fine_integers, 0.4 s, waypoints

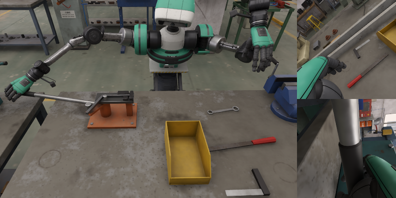R 456 -885 54, 1 -72 -69, 97 -15 17, 21, tips 16 29 124, 21 64 125, 4 65 125, -12 65 122, -27 67 109. L 567 266 326, 1 0 -100, -100 0 -1, 96, tips 15 12 123, 21 -106 124, 4 -106 125, -13 -107 122, -28 -104 102. Camera 1270 -168 707, -77 1 -64, 1 100 0
45614,-88520,5433,18967,15161,-6416,2060,1623,2889,12417,2135,6408,12510,417,6491,12533,-1243,6488,12172,-2726,6685,10922,56671,26591,32632,-22248,22161,-115,9600,1508,1199,12309,2107,-10565,12424,400,-10619,12530,-1251,-10690,12154,-2812,-10440,10220

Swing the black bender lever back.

46808,-88317,5382,19170,15074,-6740,556,1501,4832,11923,2139,6427,12515,419,6510,12540,-1240,6495,12169,-2702,6704,10921,56681,26597,32585,-22260,22159,-108,9600,1508,1199,12309,2107,-10565,12424,399,-10619,12530,-1251,-10690,12154,-2812,-10440,10220
